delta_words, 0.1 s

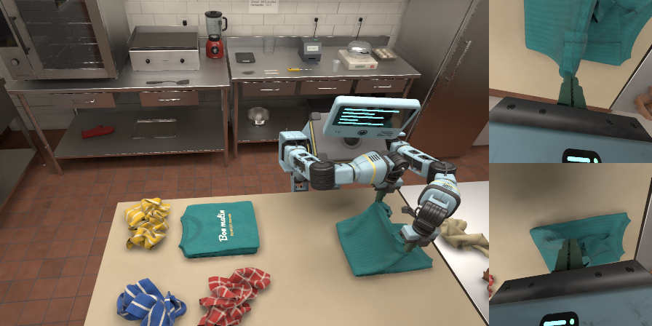R 628 983 886, 0 100 -1, 99 0 12, 2. L 651 981 630, 0 100 -1, 99 0 10, 2. Base. Camera 2004, 2 67 75, 100 -3 0

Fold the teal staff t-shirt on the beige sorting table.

R right 0 tipaway 0 close 2 L right 0 tipaway 0 close 2 B500517500
